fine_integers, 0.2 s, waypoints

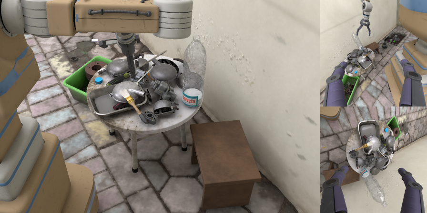R 363 -391 340, 49 6 -87, 82 29 49, 123, tips 0 -70 146, 0 69 147. L 285 107 478, -1 -89 -45, -97 12 -22, 126, tips 0 75 146, 0 -74 147. Camera -688 -665 1112, 72 12 -68, 15 -99 -1
36286,-39100,34030,16043,22004,4979,12269,0,-7025,14608,0,6904,14686,28507,10730,47778,13640,-17767,10815,12610,0,7458,14600,0,-7410,14652

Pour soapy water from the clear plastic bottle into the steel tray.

38315,-41203,34455,18208,19158,6431,12283,0,-7023,14609,0,6955,14669,28517,10751,47768,13638,-17770,10826,12610,0,7458,14600,0,-7410,14652
